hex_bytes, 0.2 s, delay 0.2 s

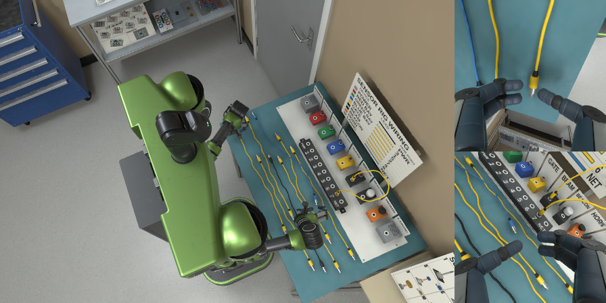R 224 1458 333, 52 65 56, 85 -47 -24, 20, tips 0 -19 129, 12 18 130, -12 18 131. L -119 1556 770, 17 97 18, -88 24 -40, 20, tips 0 19 129, 12 -18 131, -12 -19 131. Base. Camera 2434, -10 92 39, 99 11 0

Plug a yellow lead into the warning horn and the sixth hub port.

7305F67248E967E6B2D67800800800800800800800800800800800800800800800D5F800800800800800800800800800800800800
